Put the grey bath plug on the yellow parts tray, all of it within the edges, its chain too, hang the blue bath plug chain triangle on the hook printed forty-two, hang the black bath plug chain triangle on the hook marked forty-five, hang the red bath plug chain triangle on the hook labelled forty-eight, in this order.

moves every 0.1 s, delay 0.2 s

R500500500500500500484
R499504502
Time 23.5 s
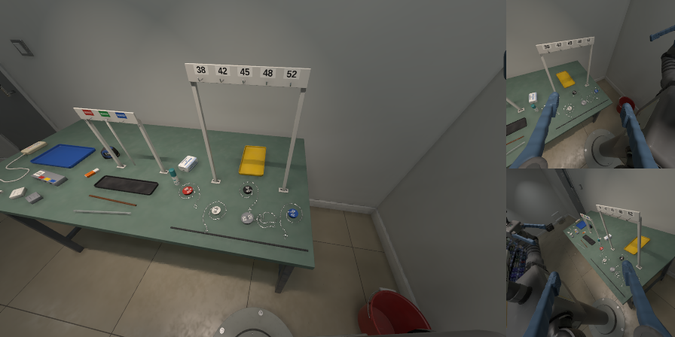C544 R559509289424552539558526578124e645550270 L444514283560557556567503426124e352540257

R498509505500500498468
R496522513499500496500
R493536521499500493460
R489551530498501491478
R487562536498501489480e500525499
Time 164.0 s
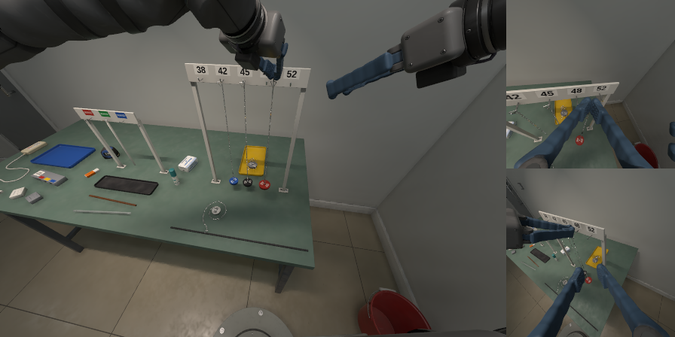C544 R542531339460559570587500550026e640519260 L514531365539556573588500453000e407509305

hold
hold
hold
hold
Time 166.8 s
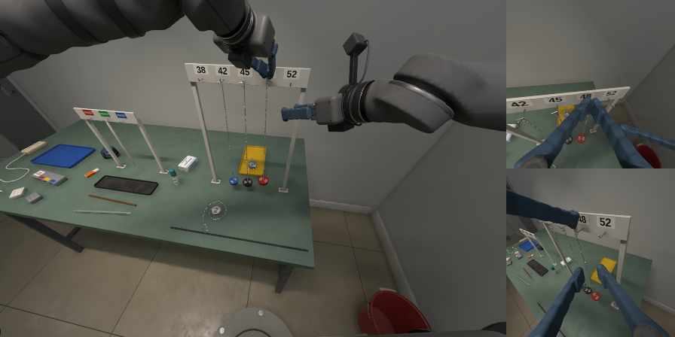C544 R523552356455545578587500550026e633521279 L511532371539556573588500453000e405512306

R480521516505500503500 L501504504
R481517518 L501504504
R482511521 L501503504
R484506523501500501500
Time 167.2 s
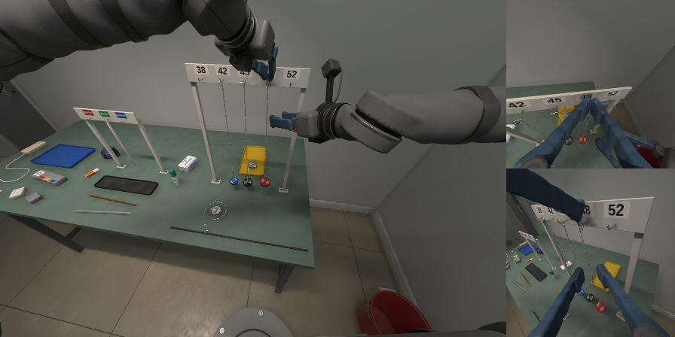C544 R517560361454539580587500550026e628523288 L511534373539556573588500453000e405513306

R485503524e484499517
R487501523 L500500501
R489500519
R492500513
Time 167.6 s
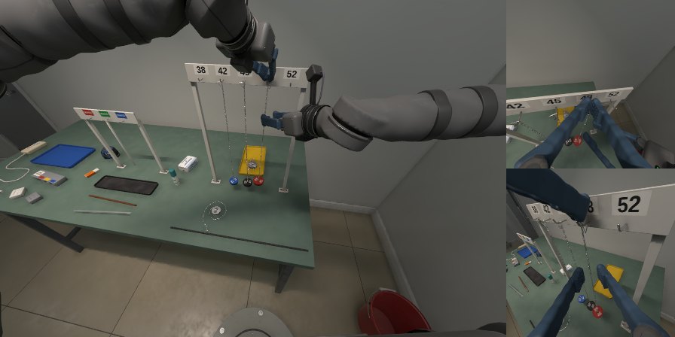C544 R511562368454538580587500550026e622524295 L511534373539556573588500453000e406513307

R496500507
hold
R499500501
R500500500501500500474
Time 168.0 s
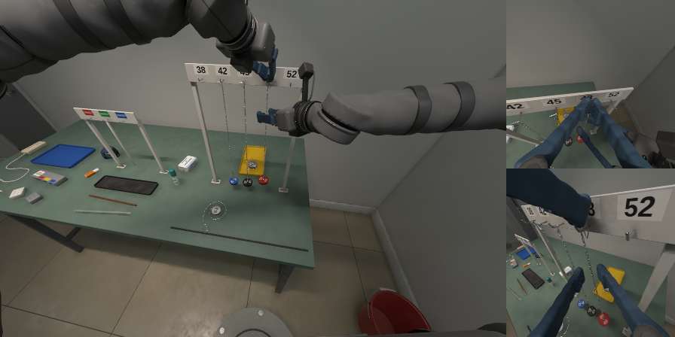C544 R509562373454538580587500550026e619524298 L511534374539556573588500453000e406513307

R500500500
hold
hold
hold
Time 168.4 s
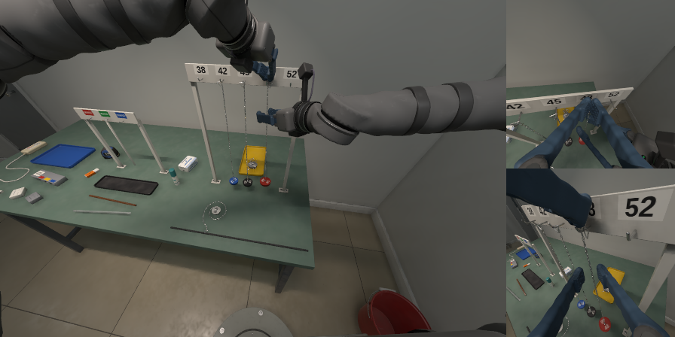C544 R509562373454537581587500550026e619524299 L511534373539556573588500453000e406513307

hold
hold
hold
hold
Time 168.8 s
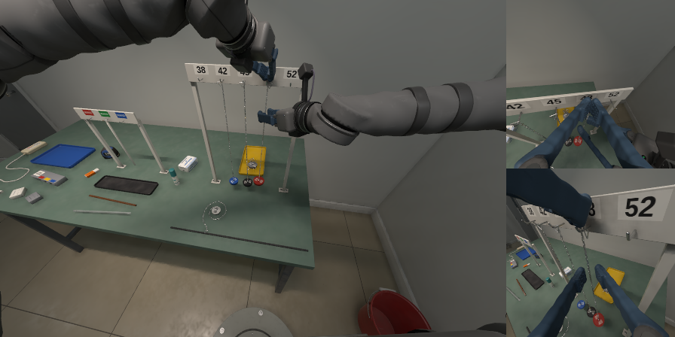C544 R509562373454537581587500550007e619524299 L511534373539556573588500453000e406513307

hold
hold
hold
hold
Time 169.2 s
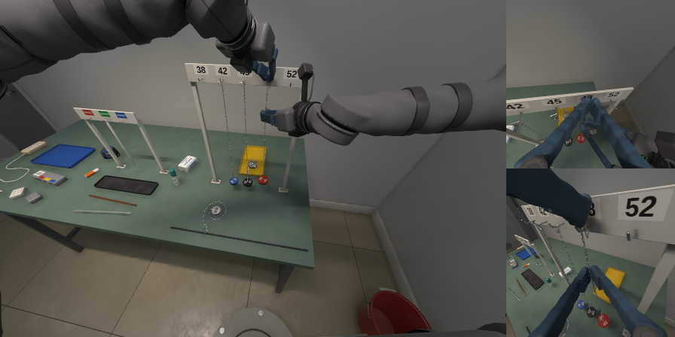C544 R509562373454537581587500550001e619524299 L511534373539556573588500453000e406513307

hold
hold
hold
hold
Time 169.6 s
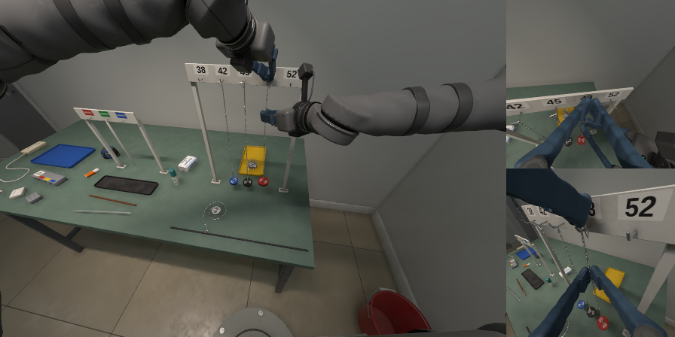C544 R509562373454537581587500550001e619524299 L511534373539556573588500453000e406513307

hold
hold
hold
hold
